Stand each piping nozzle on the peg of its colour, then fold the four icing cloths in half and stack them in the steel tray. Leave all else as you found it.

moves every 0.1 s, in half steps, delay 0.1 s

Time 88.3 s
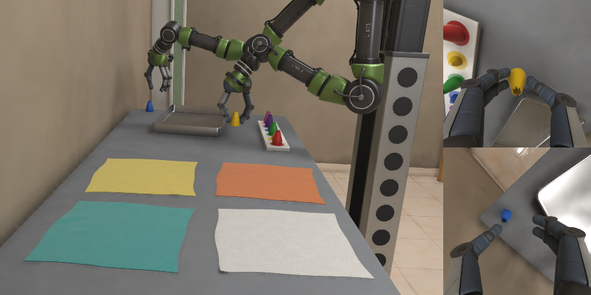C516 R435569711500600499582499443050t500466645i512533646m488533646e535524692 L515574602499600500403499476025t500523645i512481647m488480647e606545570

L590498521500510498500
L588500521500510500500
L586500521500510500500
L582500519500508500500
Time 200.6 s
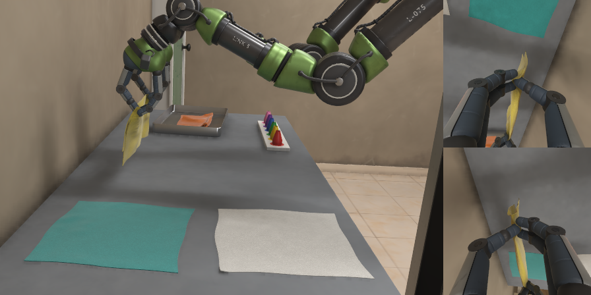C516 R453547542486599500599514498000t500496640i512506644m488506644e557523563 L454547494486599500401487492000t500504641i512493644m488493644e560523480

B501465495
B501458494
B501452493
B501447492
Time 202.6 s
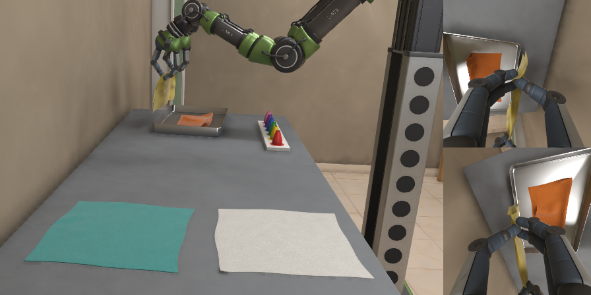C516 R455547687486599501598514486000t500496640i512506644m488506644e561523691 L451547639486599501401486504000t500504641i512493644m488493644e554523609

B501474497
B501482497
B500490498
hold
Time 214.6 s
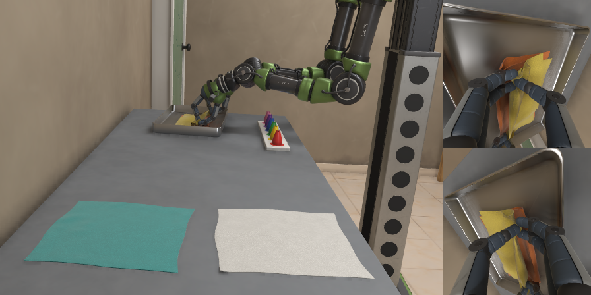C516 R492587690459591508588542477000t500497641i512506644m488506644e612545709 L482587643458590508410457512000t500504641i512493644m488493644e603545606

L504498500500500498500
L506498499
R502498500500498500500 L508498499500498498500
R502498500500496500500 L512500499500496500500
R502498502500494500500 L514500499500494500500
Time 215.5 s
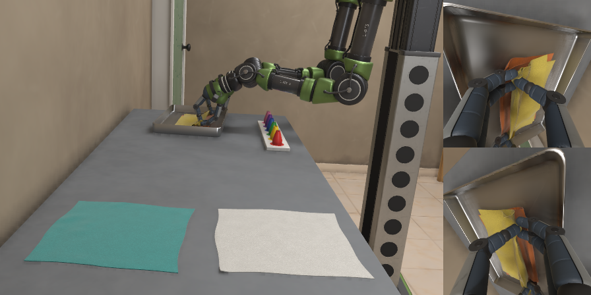C516 R492587690459591506589542480000t500497641i512506644m488506644e613545709 L485587642459591507410458509000t500504641i512493644m488493644e604545605

R502500500500492500500 L514500499498492500500
R502500500500492500500 L514500499500492500500
L514500499
R504498500500494500500 L512500499500494500500
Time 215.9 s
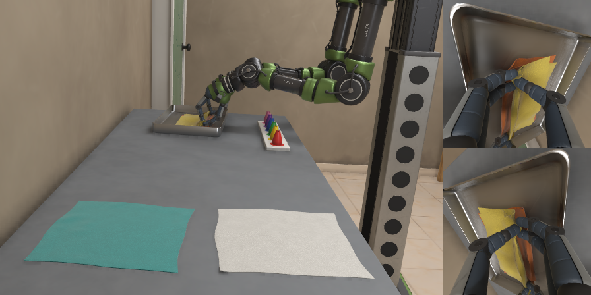C516 R492587690458591505589542484000t500497641i512506644m488506644e614545710 L487587642459591504409458505000t500504641i512493644m488493644e606545605

L510498499
hold
hold
hold
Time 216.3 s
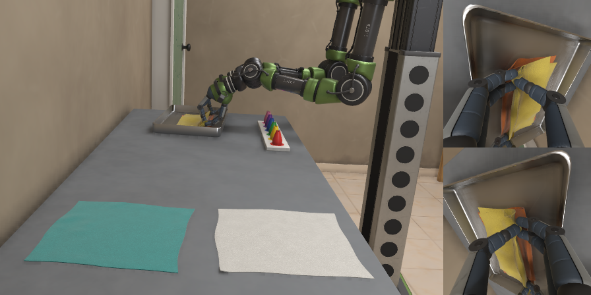C516 R492587689458591504590542487000t500497641i512506644m488506644e614545710 L488587641458591503409458503000t500504641i512493644m488493644e607545605

L502500500
hold
Rt500516491i500485493m500485493 Lt500484491i500514493m500516492
Rt500505498i500494498m500495498 Lt500495498i500506498m500507498
Rt500492503i500505501m500505501 Lt500508503i500496501m500496501
Rt500487504i500509502m500509502 Lt500512504i500492502m500492502
Rt500486505i500510502m500510502 Lt500514505i500491502m500491502
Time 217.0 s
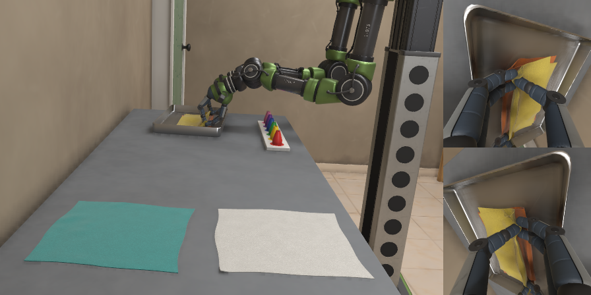C516 R492587689458591504590542487000t500495641i512507645m488507645e615545710 L488587641459591503409458503000t500505641i512492645m488492645e607545605

Rt500491503i500507502m500507502 Lt500508503i500494502
Rt500494501i500505501m500506501 L502498500t500506501i500495501m500495501
Rt500497500i500503500m500503500 L502496500t500503500m500497500
R502496500t500496500i500505500m500505500 L502494500t500504500i500495500m500495500
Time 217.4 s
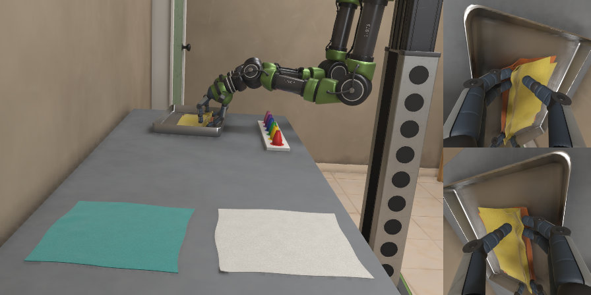C516 R492587689458591504590542487017t500482646i512516647m488516647e614545710 L488587641459591503409458503017t500518646i512484647m488484647e607545605

R502492500 L502492500
R502490500t500495500i500505500m500505500 L502490500t500505500i500495500m500495500
R502488500 L502488500
R502488500 L504488500
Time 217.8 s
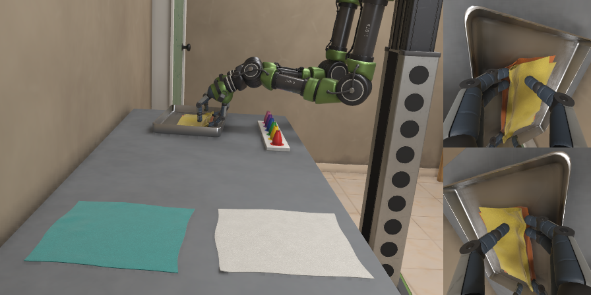C516 R492586689458591504590542487026t500478646i512521647m488521647e614545710 L488586641459591503409459503026t500522646i512479647m488479647e607545605

R504486500 L506486499
R508484499 L508484499
R512482499 L510482499
R514480499t500494500i500507500m500507500 L512480499t500506500i500493500m500493500
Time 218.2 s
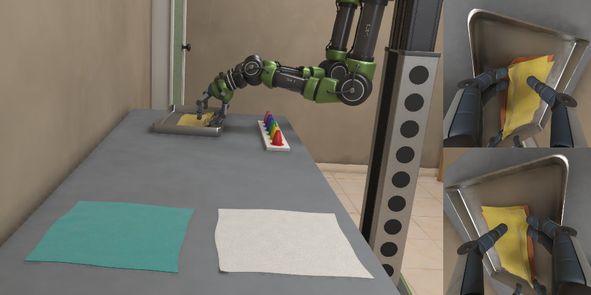C516 R493584689458591504590542487031t500475646i512523647m488523647e615545710 L489584641459591503409458503031t500525646i512477647m488477647e607546605

R514476499 L516476498
R516472498 L516472498
R516468498 L516468498
R514466499 L512466499
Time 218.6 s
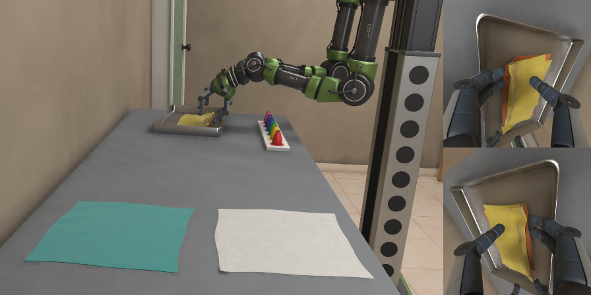C516 R495581689458591504590542487042t500470646i512529647m488529647e616545710 L491581641458591503409458503042t500530646i512471647m488471647e609546604

R508466499 L508466501
R504468500 L504468502
R502468500 L502468502
R502472500 L502472500
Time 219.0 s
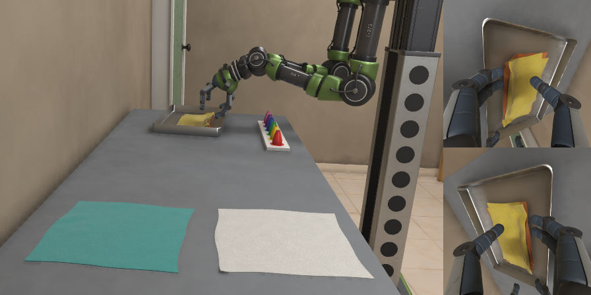C516 R496576689458591504590542487044t500469646i512530647m488530647e617545711 L492576641458591503409458503044t500531646i512470647m488470647e609546604

R502478500 L502478500
R502486500 L502484500
R502492500
hold
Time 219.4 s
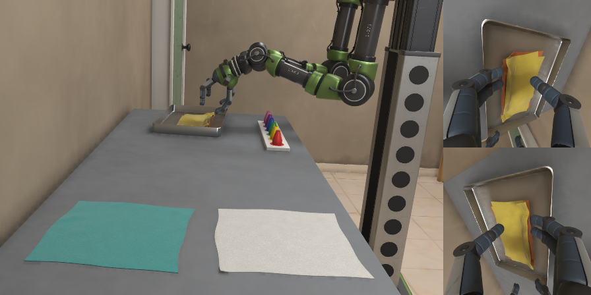C516 R496572689458591504590542487044t500469646i512530647m488530647e616545710 L492572641458591503409458503044t500531646i512470647m488470647e608546604

hold
hold
L498500500t500491500i500509500m500509500
L494502499500500496500t500487500i500512500m500512500
L486506499499500492500t500487500i500513500m500513500
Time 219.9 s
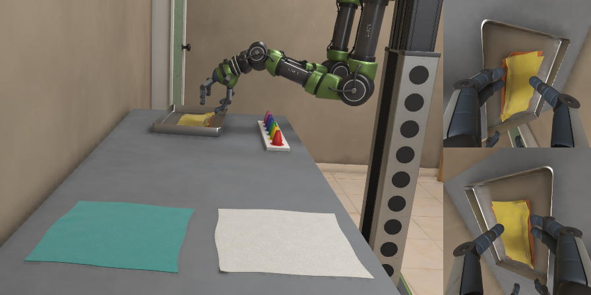C516 R496572689458591504590542487044t500469646i512530647m488530647e616545710 L492572641459591503409459503036t500527646i512474647m488474647e608546604

L480508498499500486500t500496499i500503499m500503499
L472510499500498482500t500487495i500511497m500511497
L466514497500498480500t500496499i500503499m500503499
L462514498500498478500t500488496i500510497m500510497
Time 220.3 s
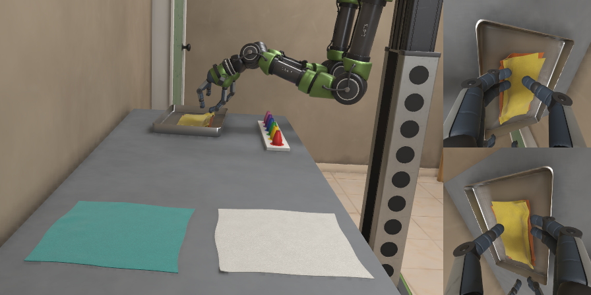C516 R496572689458591504590542487044t500469646i512530647m488530647e616545710 L488573641466594503406466502012t500514644i512485645m488485645e603545606

L460516498498500476500t500503502i500500501m500500501
L460514498498500476500t500498500i500503500m500503500
L460516498498500474500t500506503i500497502m500497502
L459516496498498476500
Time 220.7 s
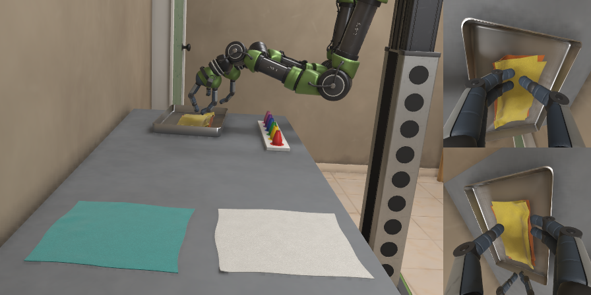C516 R496572689458591504590542487044t500469646i512530647m488530647e616545710 L482576641478598502402478502006t500511644i512488645m488488645e592543610

L459516496498498476500
L462520498500498476500
L466524497500500476500
L472528499500500480500
